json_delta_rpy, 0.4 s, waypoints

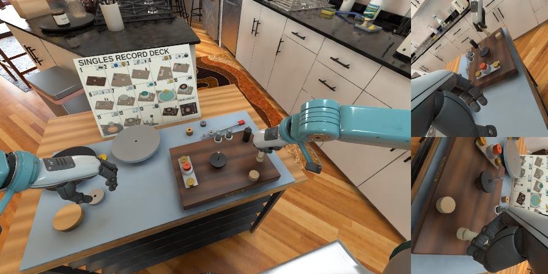R 411 -319 115, 21 -48 -85, 60 75 -27, 0, tips 13 49 120, 23 45 123, 6 56 127. L 387 151 173, 1 0 -100, -42 91 0, 34, tips 15 -22 124, 24 -71 125, 6 -71 125. Base. Head -18 49. Camera 143 -24 560, 63 -20 -75, -30 -95 0

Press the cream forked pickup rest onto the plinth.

{"right": {"position": {"x": -0.4, "y": -0.1, "z": -0.2}, "rotation": {"roll": 0.0, "pitch": 0.3, "yaw": 0.4}, "thumb": {"thumb_x": 0.8, "thumb_y": -8.5, "thumb_z": 2.4}, "index": {"index_x": 1.3, "index_y": 3.9, "index_z": 1.8}, "middle": {"middle_x": 0.8, "middle_y": -6.2, "middle_z": -2.1}}, "left": {"thumb": {"thumb_x": 0.1, "thumb_y": 0.2, "thumb_z": 0.0}, "index": {"index_x": 0.0, "index_y": -0.1, "index_z": 0.0}, "middle": {"middle_x": 0.0, "middle_y": -0.1, "middle_z": 0.0}}, "base": {"forward": 0.0, "left": 0.7, "turn_left": 0.0}}
